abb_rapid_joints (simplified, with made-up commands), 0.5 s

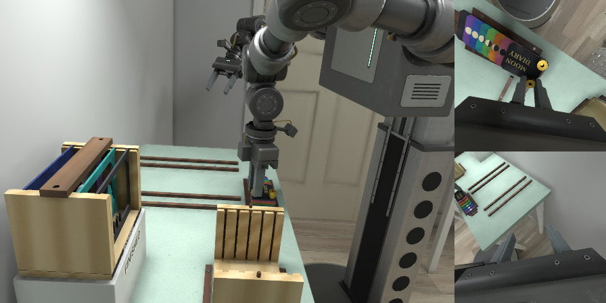R joints 105 93 -115 134 -39 -2 -99, 415 -366 167, 50 50 -71, 71 -71 1, 63. L joints 103 18 -128 121 -55 -5 -168, 419 163 53, 0 0 -100, -8 100 0, 17. Torso joints 704. Camera 662 876 441, -22 -90 -37, -98 21 6
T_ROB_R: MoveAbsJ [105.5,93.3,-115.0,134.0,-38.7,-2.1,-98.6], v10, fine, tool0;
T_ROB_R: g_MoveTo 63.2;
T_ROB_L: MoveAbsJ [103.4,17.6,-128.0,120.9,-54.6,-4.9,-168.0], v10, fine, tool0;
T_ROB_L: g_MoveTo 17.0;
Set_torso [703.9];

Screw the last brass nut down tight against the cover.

T_ROB_L: MoveAbsJ [103.2,17.6,-127.8,120.8,-54.7,-4.9,-166.1], v10, fine, tool0;
T_ROB_L: g_MoveTo 32.0;
